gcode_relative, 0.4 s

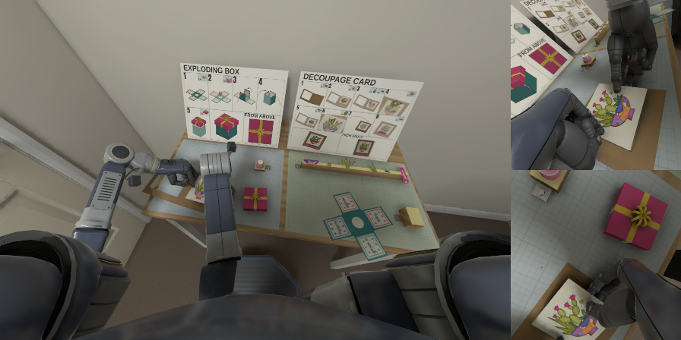R 383 150 23, 26 66 -71, -19 -68 -71, 1, tips 15 39 124, 24 56 125, 6 55 126, -10 43 56, -22 42 51. L 415 241 15, -19 -27 -95, -46 87 -16, 0, tips 21 -44 80, 17 -48 124, 6 -44 74, -10 -40 66, -22 -38 60. Base. Head 0 56. Camera 102 2 581, 56 0 -83, 0 -100 0

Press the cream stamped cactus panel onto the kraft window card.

T1 G91 G1 X0.0 Y0.0 Z0.0 A0.0 B0.0 C0.0 S16.1
T1 M100 (thumb) 0.0 -5.5 0.7
T1 M100 (index) -0.1 2.5 0.9
T1 M100 (middle) 1.3 8.2 -0.2
T1 M100 (ring) 0.1 -3.1 6.5
T1 M100 (little) 0.7 -2.5 4.7
T2 M100 (index) 0.3 1.2 -0.8
